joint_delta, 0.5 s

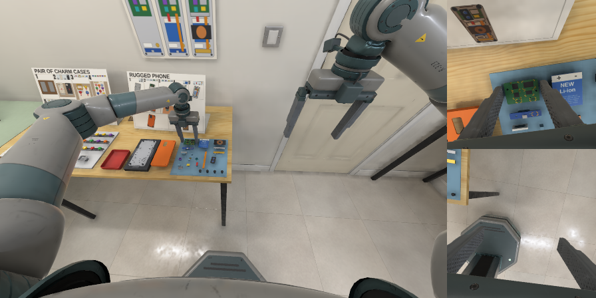R joints 91 46 -59 123 -71 115 -98, 467 -235 1088, 0 0 -100, 0 -100 0, 128. L joints 83 34 -91 84 -96 84 -129, 681 210 824, 0 1 -100, 0 -100 -1, 65. Torso joints 657. Base. Camera 135 4 1380, 66 3 -75, 5 -100 0

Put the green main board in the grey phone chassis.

L499499500498500500499497 B500500500
